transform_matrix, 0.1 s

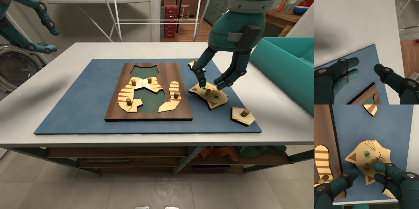R 412 -147 62, 0 -2 -100, 0 -100 2, 26, tips 0 -22 145, 12 21 147, -12 21 147. L 499 286 141, 60 1 -80, 76 -30 57, 26, tips 0 22 146, 12 -21 147, -12 -21 147. Base. Head 0 50. Camera 185 0 239, 64 0 -77, 0 -100 0
right matrix: 1.000 0.002 0.005 0.412 0.002 -1.000 -0.017 -0.147 0.005 0.018 -1.000 0.062; gripper: 0.026; thumb: 0.000 -0.022 0.145; index: 0.012 0.021 0.147; middle: -0.012 0.021 0.147
left matrix: 0.235 0.762 0.603 0.499 0.953 -0.302 0.010 0.286 0.189 0.573 -0.797 0.141; gripper: 0.026; thumb: 0.000 0.022 0.146; index: 0.012 -0.021 0.147; middle: -0.012 -0.021 0.147
base: 0.000 0.000 0.000
head: -0.001 0.873

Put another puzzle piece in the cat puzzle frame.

right matrix: 1.000 0.002 0.013 0.411 0.003 -0.999 -0.044 -0.146 0.013 0.044 -0.999 0.056; gripper: 0.019; thumb: 0.000 -0.017 0.145; index: 0.012 0.016 0.147; middle: -0.012 0.016 0.147
left middle: -0.012 -0.022 0.147
